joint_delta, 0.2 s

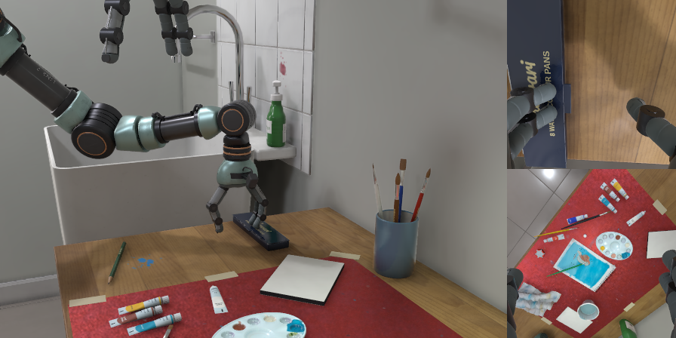R joints 108 -23 5 7 -112 -65, 620 12 433, 0 0 -100, 0 100 0, 126, tips 0 -75 146, 12 74 147, -12 74 147. L joints 28 31 72 28 -102 38, 533 461 34, 0 -1 -100, -69 -73 1, 66, tips 0 42 145, 12 -41 146, -12 -41 146. Torso joints 728. Camera 997 -563 462, -37 89 -26, 92 38 0

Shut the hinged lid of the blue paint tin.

R469499557489472503500 L503496480498506493501t500500500i500500501m500500501
